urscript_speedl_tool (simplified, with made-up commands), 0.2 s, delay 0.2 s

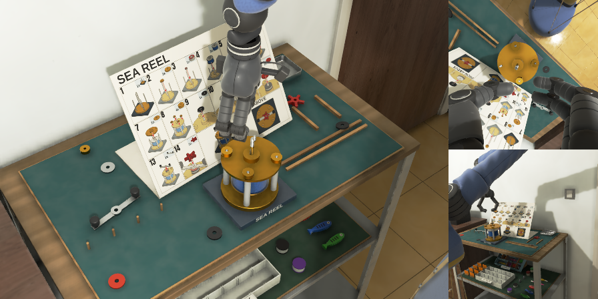R 39 797 842, 0 100 0, -31 0 -95, 32, tips 0 -28 158, 15 26 160, -15 26 160. Base. Camera 1039, 1 72 69, 100 -1 0

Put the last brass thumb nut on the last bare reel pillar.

speedl(in_tool([-0.217, 0.024, -0.096, 0.01, -0.03, 0.22]), a=5)
rq_move(201)
set_thumb([0.000, 0.000, 0.000])
set_index([0.000, 0.000, 0.000])
set_middle([0.000, 0.000, 0.000])
set_base([0.000, 0.000, 0.00])
